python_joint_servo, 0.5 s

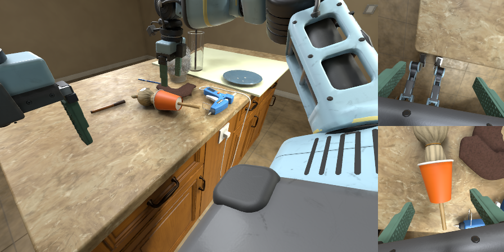R joints -12 138 30 65 -49 82 -13, 588 -463 143, 7 2 -100, 29 -96 0, 91. L joints 150 4 -88 83 -60 97 -98, 429 -52 195, 0 0 -100, 0 -100 0, 110. Torso joints 368. Camera 183 -67 362, 50 -61 -61, -77 -63 0
right.servo_j([-0.214, 2.416, 0.521, 1.135, -0.850, 1.427, -0.236])
right.gripper.move(0.091)
left.servo_j([2.620, 0.065, -1.530, 1.445, -1.055, 1.701, -1.716])
left.gripper.move(0.110)
torso.move(0.368)

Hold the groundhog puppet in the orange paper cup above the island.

right.servo_j([-0.346, 2.463, 0.602, 0.954, -0.857, 1.452, -0.199])
left.servo_j([2.618, 0.065, -1.531, 1.444, -1.055, 1.701, -1.717])
